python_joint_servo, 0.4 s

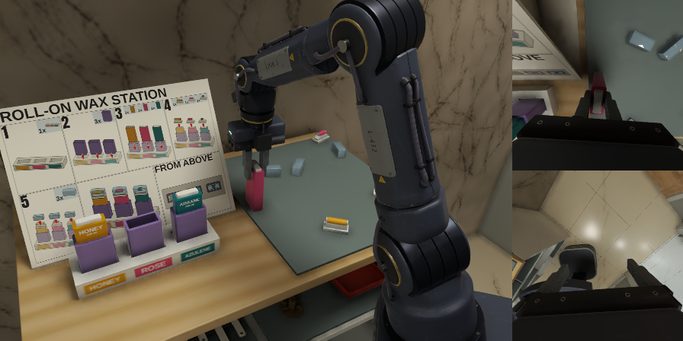R joints -6 11 -4 78 -19 92 2, 434 -296 256, 0 0 -100, 0 -100 0, 110. L joints 35 3 -16 100 -13 63 -8, 265 527 100, 0 0 -100, 63 -78 0, 24. Torso joints 462. Base. Camera -472 318 595, 81 23 -54, 29 -96 3
right.servo_j([-0.112, 0.185, -0.062, 1.363, -0.338, 1.612, 0.040])
right.gripper.move(0.110)
left.servo_j([0.610, 0.047, -0.284, 1.737, -0.226, 1.093, -0.139])
left.gripper.move(0.024)
torso.move(0.462)
base.move(0.000, 0.000, 0.000)

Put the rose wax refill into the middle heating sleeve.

left.servo_j([0.605, 0.036, -0.280, 1.721, -0.229, 1.123, -0.135])
left.gripper.move(0.000)
